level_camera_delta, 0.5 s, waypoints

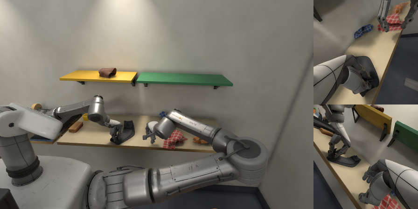R -26 553 743, -9 95 29, -30 -31 90, 38, tips 14 24 134, 25 78 136, 6 78 135, -11 79 131. L -233 599 788, -3 100 -5, -58 -6 -81, 1, tips 17 -39 135, 27 -56 136, 6 -57 136, -12 -52 131. Base. Camera 622, 1 42 91, 100 -2 0

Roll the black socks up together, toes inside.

R501501500499502500499t500501500i500500499m500499500 L486488478503499498499t506459479i493522489m500513493r500500500 B500500500
